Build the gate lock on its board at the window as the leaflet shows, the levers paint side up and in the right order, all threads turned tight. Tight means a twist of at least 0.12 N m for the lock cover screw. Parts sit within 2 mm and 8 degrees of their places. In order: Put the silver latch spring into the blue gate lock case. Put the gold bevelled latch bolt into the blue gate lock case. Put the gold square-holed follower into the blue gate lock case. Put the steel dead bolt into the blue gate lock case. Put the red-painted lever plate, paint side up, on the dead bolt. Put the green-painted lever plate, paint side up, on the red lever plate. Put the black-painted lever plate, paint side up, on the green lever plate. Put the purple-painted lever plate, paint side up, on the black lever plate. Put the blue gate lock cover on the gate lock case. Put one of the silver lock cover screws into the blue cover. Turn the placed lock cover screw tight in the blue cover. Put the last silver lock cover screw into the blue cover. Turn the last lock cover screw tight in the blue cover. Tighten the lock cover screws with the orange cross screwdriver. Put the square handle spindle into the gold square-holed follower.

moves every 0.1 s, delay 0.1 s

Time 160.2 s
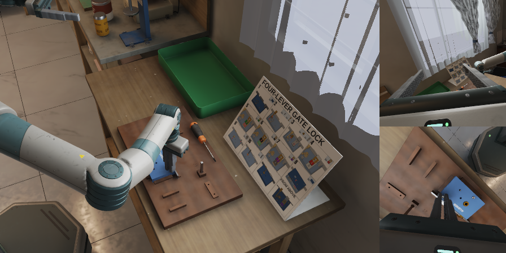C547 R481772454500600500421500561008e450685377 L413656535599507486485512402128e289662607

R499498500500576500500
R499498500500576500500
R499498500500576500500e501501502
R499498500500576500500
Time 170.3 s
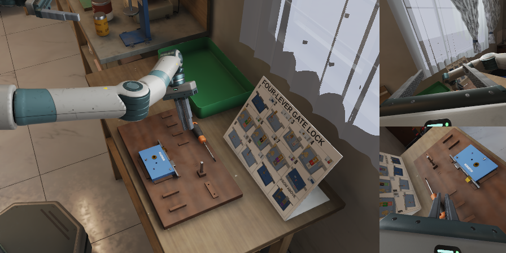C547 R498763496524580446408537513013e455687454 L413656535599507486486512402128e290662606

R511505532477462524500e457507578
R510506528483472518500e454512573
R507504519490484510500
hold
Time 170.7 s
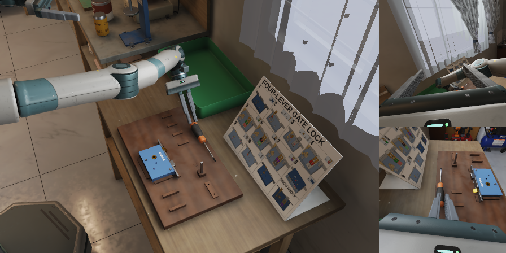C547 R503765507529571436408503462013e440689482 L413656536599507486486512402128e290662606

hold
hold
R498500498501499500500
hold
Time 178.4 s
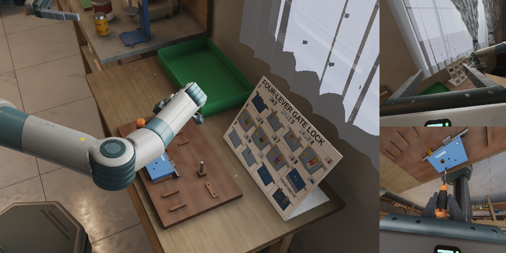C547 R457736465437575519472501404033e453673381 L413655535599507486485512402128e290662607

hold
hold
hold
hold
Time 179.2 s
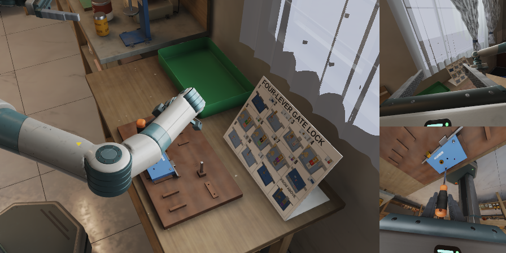C547 R457737465439575527460500408033e451673375 L413656535599507486485512402128e290662607

R499500501500522500500
R500500501500521500500
R500500500500515500500
hold
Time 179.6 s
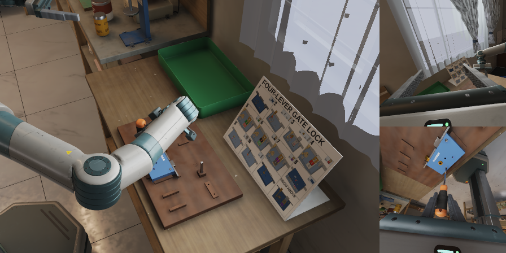C547 R457737465446575539442501419033e447671369 L413655535599507486485512402128e289662607

hold
hold
hold
hold
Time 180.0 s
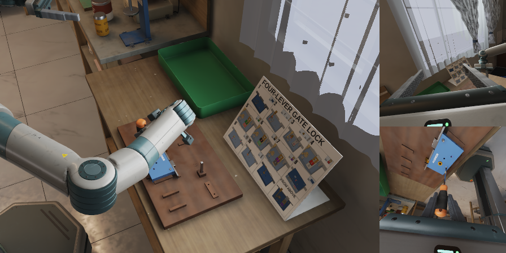C547 R458737465449575543436500423033e446671366 L413656535599507486486512402128e289662607

R499500500500507499500
R499500500500514499500
R499500500500520499500
R499500500500520499500
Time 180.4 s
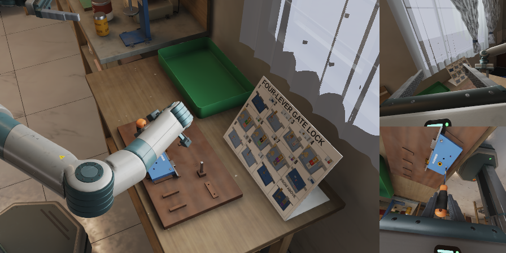C547 R458737465454575548428501431033e443670362 L413655535599507486485512402128e290662607

R500500500499515500500
hold
R499500500499503500500
hold
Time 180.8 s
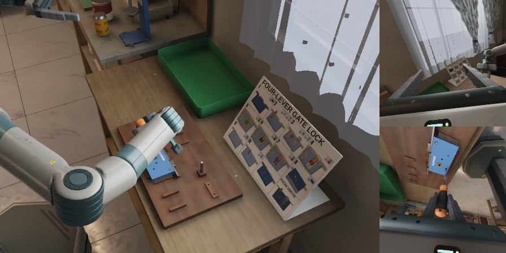C547 R458737465461575554419500441033e441668358 L413655535599507486486512402128e289662607

hold
hold
R499500500500507500500
R499500500500513500500
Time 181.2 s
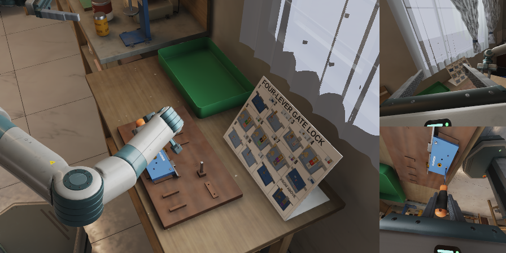C547 R458737465462575554419501442033e440668358 L413656535599507486485512402128e289662607

R499500500500519500500
R499500499500521499500
R500500499499522500500
R500499500499521500500
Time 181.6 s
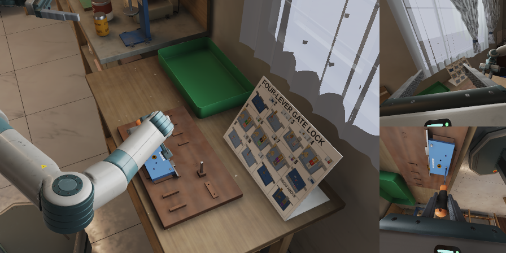C547 R458737465475575561408501462033e435666351 L413655535599507486485512402128e289662607

R500499500500515500500
R499499500500508500500
hold
hold
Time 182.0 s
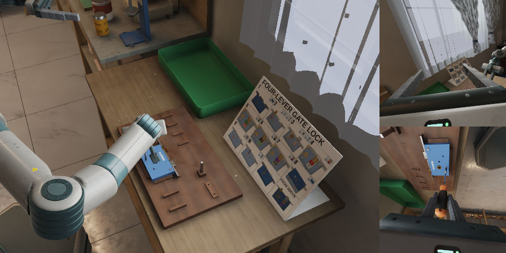C547 R458737465483575564403501474033e433664349 L413656535599507486486512402128e289662607

hold
hold
R499500500500507500500
R499500500500514500500
R499500500500519500500
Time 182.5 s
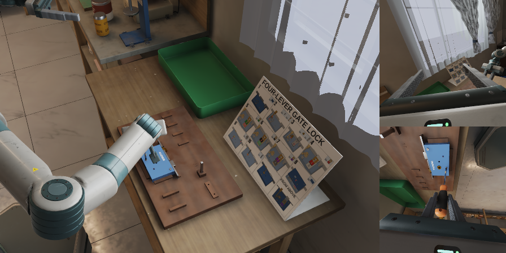C547 R458737466485575564403500477033e432664348 L413655535599507486485512402128e289662607

R499500499500521500500e491498490
R499500499500522500500
R500500499500522501500
R499500500500522501500
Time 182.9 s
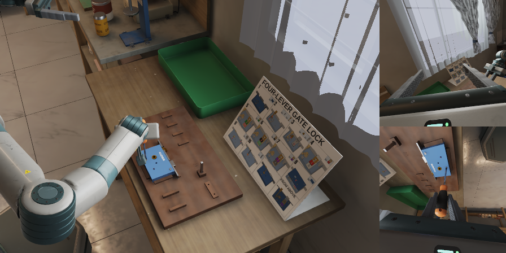C547 R458737466499575566400501497033e429663345 L413655535599507486486512402128e289662607

R499500500500521501500
R499499500500515501500
hold
hold
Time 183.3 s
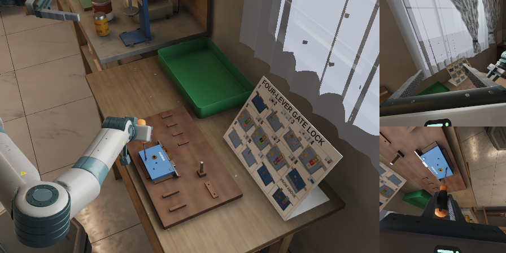C547 R459737465515575564402502520033e427662343 L413656535599507486485512402128e290662607

hold
hold
hold
R497500500500494500500
R498499500500487500500
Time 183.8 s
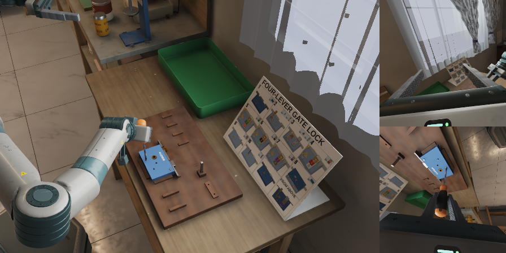C547 R459737465515575564402501521033e427662343 L413656535599507486485512402128e289662607

R498498500500487501500
R499497500500491501500
R498495501
R498493500500499499500
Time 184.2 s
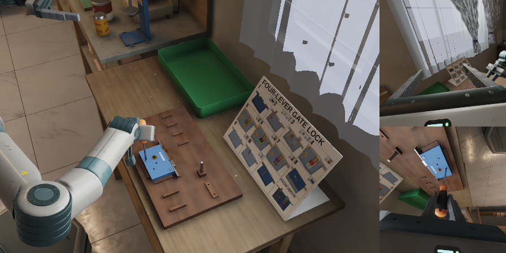C547 R459737465506575566400500509033e428662344 L413656535599507486485512402128e289662607

R498493500
hold
hold
hold
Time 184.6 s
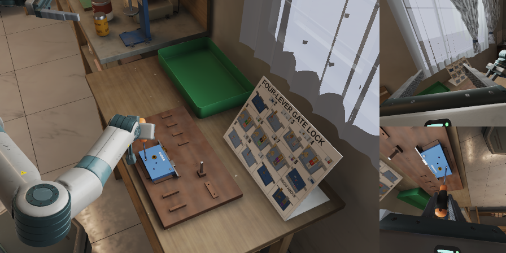C547 R458735465506575566400501508033e428662344 L413655535599507486486512402128e289662607

hold
hold
R506494496500492500500
R513489493500484500500
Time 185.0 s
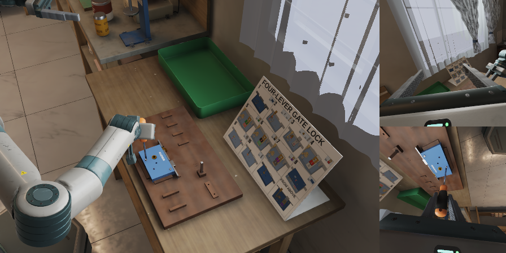C547 R459735465506575566400501508033e428662344 L413656535599507486485512402128e289662607

R519488491500474500500
R519490491500467500500
R518493492500462499500
R519495491501455499500
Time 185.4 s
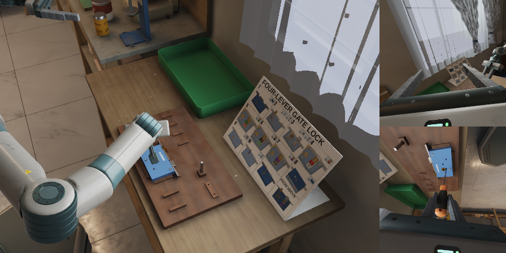C547 R465733462483576563403500475033e433664348 L413656535599507486486512402128e289662607

R520496490501448499500
R522498487500441500500
R525499486500438500500e553521589
R525502486500441500500
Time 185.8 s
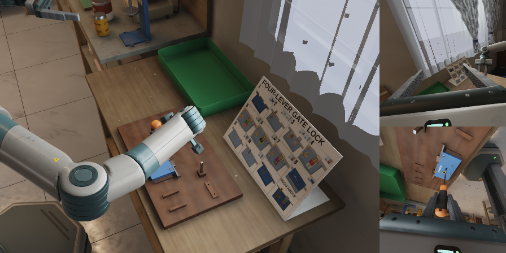C547 R472732459454575547429501430033e443669362 L413655535599507486486512402128e289662607

R524504486500448499500
R517504489499463499500
R509503492
hold
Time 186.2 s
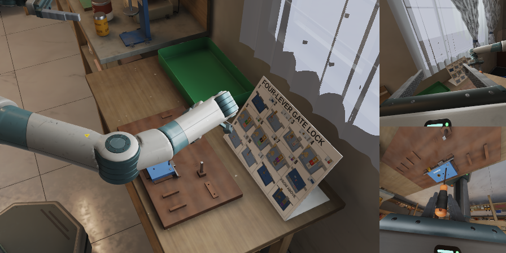C547 R480733455436574518475501403033e456674388 L413656535599508486486512402128e289662607

hold
R499499499500499499500
hold
hold
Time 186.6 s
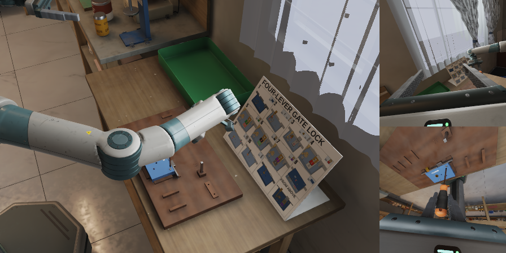C547 R480734454436575514479501402033e457674392 L413655535599507486485512402128e289662607

hold
R499501500
R499503499
R499504499499500501500
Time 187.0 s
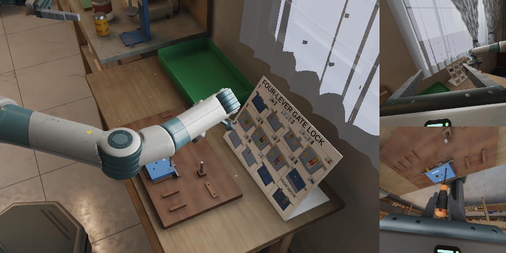C547 R480734454436575514480501402033e457674392 L413656535599507486486512402128e289662607

R499504500
R499504500
R498504500
R498503500
